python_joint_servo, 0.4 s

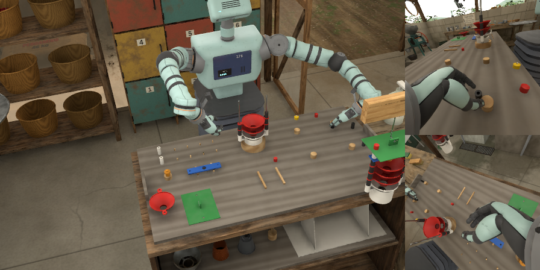R joints 122 48 -137 50 -146 -107 49, 546 -194 291, -70 53 -48, 65 21 -73, 18, tips 13 24 105, 20 54 105, 5 55 105. L joints 34 70 -30 71 161 -112 -13, 409 387 49, -51 -29 -81, -49 87 0, 18, tips 12 -18 105, 13 -61 105, 6 -36 62. Torso joints 270. Base. Camera 1873 -493 1306, -78 14 -62, 24 97 -8
right.servo_j([2.123, 0.844, -2.399, 0.869, -2.546, -1.869, 0.860])
right.gripper.move(0.018)
right.move_thumb(0.013, 0.024, 0.105)
right.move_index(0.020, 0.054, 0.105)
right.move_middle(0.005, 0.055, 0.105)
left.servo_j([0.600, 1.220, -0.516, 1.234, 2.805, -1.949, -0.230])
left.gripper.move(0.018)
left.move_thumb(0.012, -0.018, 0.105)
left.move_index(0.013, -0.061, 0.105)
left.move_middle(0.006, -0.036, 0.062)
torso.move(0.270)
base.move(0.000, 0.000, 0.000)

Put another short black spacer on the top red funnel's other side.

right.servo_j([2.126, 0.846, -2.400, 0.873, -2.547, -1.867, 0.860])
right.move_thumb(0.013, 0.023, 0.105)
right.move_middle(0.006, 0.055, 0.105)
left.servo_j([0.577, 1.220, -0.510, 1.253, 2.796, -1.930, -0.240])
left.gripper.move(0.015)
left.move_thumb(0.013, -0.020, 0.104)
left.move_index(0.012, -0.058, 0.105)
